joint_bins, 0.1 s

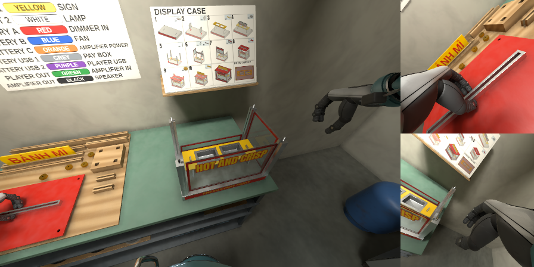R joints 69 79 -45 122 73 -81 40, 439 -360 371, 0 0 -100, 100 0 0, 36, tips 15 21 124, 21 72 125, 4 72 126. L joints -11 58 20 50 91 -44 -47, 301 717 42, 0 0 -100, -97 -24 0, 24, tips 16 -30 124, 21 -67 125, 4 -69 125. Torso joints 404. Base. Head 0 45. Camera 120 0 643, 71 0 -70, 0 -100 0

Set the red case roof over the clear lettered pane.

128 128 128 128 128 128 128 96 128 128 128 128 128 128 128 128 128 128 128 128 128 128 128 128 69 128 125 127 128 130 128 128 130 128 128 128 128 128 128 128
